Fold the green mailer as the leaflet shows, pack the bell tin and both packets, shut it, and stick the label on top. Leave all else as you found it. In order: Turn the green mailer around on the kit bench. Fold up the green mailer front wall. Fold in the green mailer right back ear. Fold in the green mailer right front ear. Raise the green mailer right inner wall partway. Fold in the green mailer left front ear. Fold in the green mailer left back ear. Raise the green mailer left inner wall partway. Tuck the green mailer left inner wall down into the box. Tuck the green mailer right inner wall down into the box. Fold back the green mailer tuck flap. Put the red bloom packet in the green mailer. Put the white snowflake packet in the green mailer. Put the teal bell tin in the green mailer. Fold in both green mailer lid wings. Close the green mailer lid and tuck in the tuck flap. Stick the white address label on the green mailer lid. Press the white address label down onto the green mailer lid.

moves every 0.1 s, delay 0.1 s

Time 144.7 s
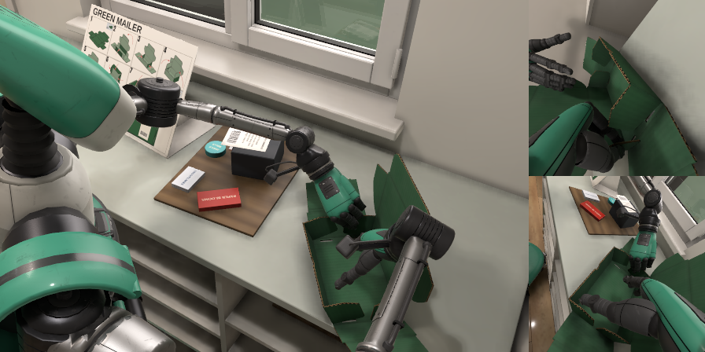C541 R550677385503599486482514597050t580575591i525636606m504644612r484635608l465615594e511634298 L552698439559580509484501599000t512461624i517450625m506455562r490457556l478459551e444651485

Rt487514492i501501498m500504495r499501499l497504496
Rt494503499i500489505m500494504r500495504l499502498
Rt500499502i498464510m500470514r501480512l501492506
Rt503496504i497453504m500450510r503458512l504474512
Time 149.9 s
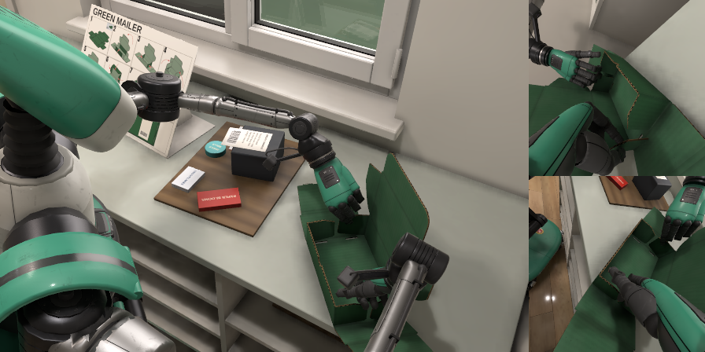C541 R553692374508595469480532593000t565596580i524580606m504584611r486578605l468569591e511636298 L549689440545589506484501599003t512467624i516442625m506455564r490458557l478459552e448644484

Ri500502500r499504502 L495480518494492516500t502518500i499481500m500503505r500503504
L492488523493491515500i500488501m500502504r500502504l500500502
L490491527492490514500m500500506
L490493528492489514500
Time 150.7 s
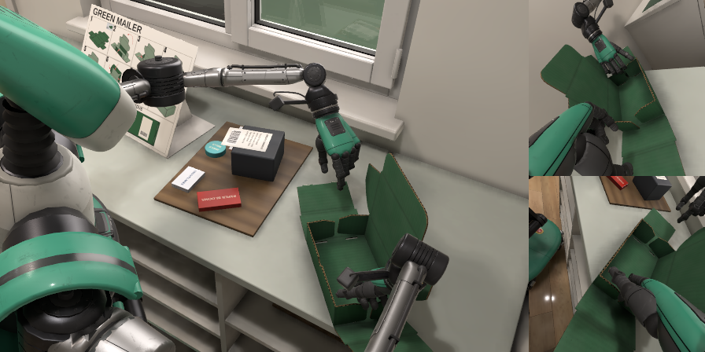C541 R553693374508595469480532593000t565596580i523581605m504584611r487578606l468569591e511636298 L540679458506600494457509590034t514487624i515419625m506457574r490461565l479460558e447638486

L491498530492488512500
L491503530491487511500
Ri500501500 L492507531491487510500
Rr499505502 L493510532490487509500
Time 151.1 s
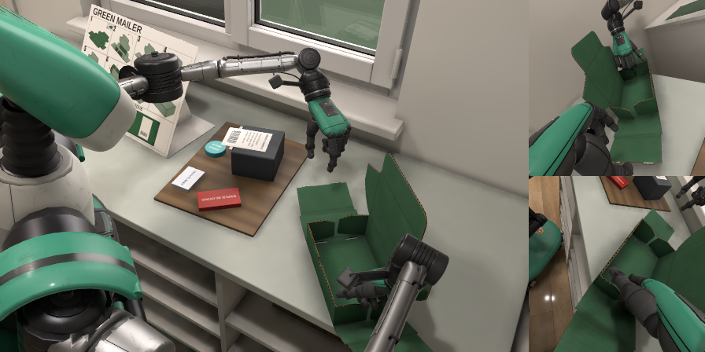C541 R553693374508595469480532593000t565596580i523580605m504584611r487578606l468569591e511636298 L534677470491598480441511580034t514487624i515420625m506457574r490460566l478460559e446637488

L493511532490486509500
L494511525492489507500
L498506513496494503500
hold
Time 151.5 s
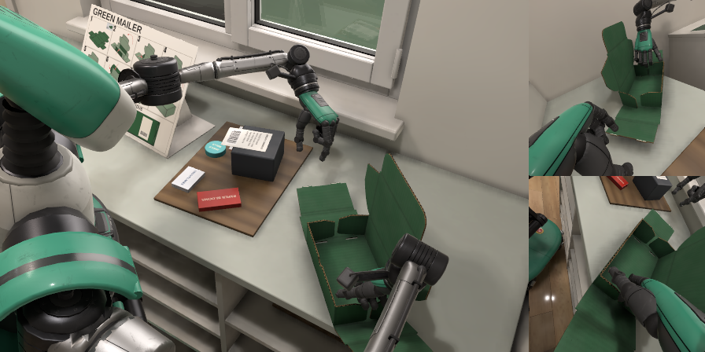C541 R553693374508595469480532593000t565596580i523581605m504584611r487578606l468569591e511636298 L530682483485592464425513564034t514487624i515420625m506457574r490460566l478460559e445639488

hold
hold
hold
Ri501500500
Rr499504502
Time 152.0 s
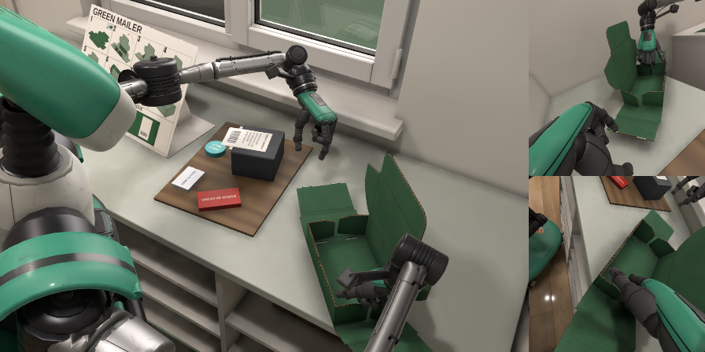C541 R553693374508595469480532593000t565596580i523581605m504584611r487579606l468569591e511636298 L530681483485592463424513564034t514487624i515420625m506457574r490460566l478460559e445639488

hold
hold
Ri500501501r499503503
L503500494501502498500
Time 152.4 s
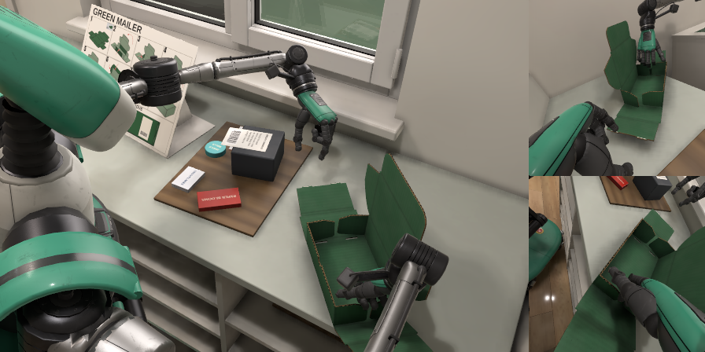C541 R553693374508595469480532593000t565596580i523580604m504584611r487579606l468569591e511636298 L531681483485592463424513564034t514487624i515420625m506457574r490460566l478460559e445639488

L506500481504507494500
L508500471507511490500e494500505
L509500468508512488500
L509500469508512488500
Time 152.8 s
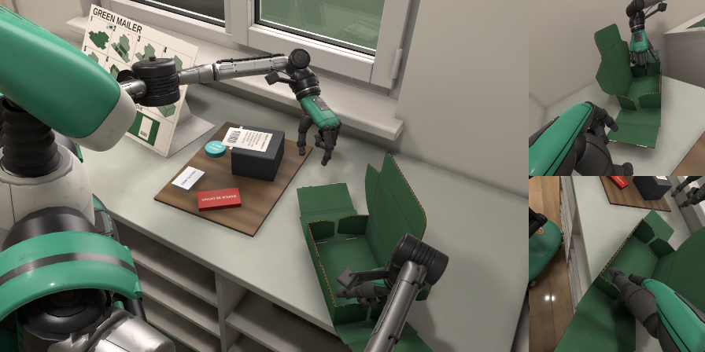C541 R553693374508595469480532593000t565596580i523580605m504584611r487578606l468569591e511636298 L533681475492596472434516573034t514487624i515420625m506457574r490460566l478460559e443640489

Rr499505502 L509500469507512488500
L508500468507512488500
L508500468507512488500
L509500469507512487500
